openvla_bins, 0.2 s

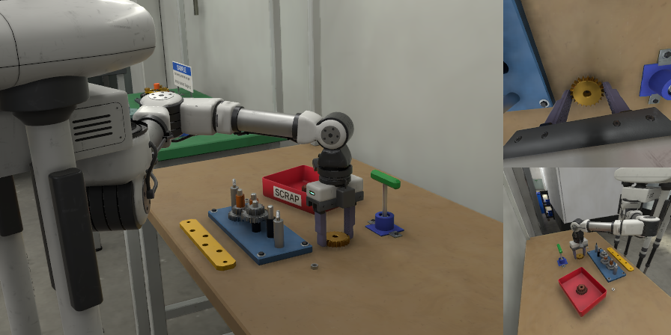R 173 141 1214, 5 95 29, 87 -19 46, 58. Base. Camera 1340, -5 -95 -30

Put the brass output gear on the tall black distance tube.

128 121 126 128 128 128 108 128 128 128
